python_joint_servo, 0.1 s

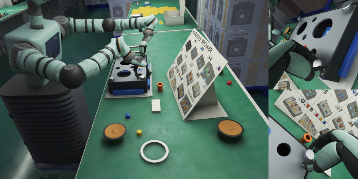R joints 83 52 -61 100 79 -97 99, 616 -136 96, 0 0 -100, 100 -7 1, 31, tips 12 18 104, 18 61 105, 3 62 106. L joints 87 35 -46 43 146 -121 -47, 620 143 95, 0 -1 -100, 41 91 -1, 14, tips 20 -24 104, 16 -54 105, 4 -48 104. Torso joints 170. Base. Camera 672 -1042 612, -10 83 -54, 99 5 -9
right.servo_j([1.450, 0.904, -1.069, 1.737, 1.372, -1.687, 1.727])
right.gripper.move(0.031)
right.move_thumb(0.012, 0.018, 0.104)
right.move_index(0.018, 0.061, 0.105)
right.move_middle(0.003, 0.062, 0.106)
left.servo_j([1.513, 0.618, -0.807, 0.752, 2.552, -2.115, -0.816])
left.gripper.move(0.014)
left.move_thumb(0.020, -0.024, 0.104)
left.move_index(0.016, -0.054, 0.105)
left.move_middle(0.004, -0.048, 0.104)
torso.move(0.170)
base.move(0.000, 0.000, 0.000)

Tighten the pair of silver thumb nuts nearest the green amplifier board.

right.servo_j([1.449, 0.904, -1.069, 1.738, 1.372, -1.687, 1.728])
right.gripper.move(0.032)
right.move_thumb(0.012, 0.017, 0.104)
right.move_index(0.018, 0.062, 0.105)
right.move_middle(0.003, 0.062, 0.105)
left.servo_j([1.532, 0.598, -0.812, 0.712, 2.572, -2.168, -0.841])
left.gripper.move(0.000)
left.move_thumb(0.014, -0.058, 0.086)
left.move_index(0.017, -0.027, 0.092)
left.move_middle(0.004, -0.040, 0.100)
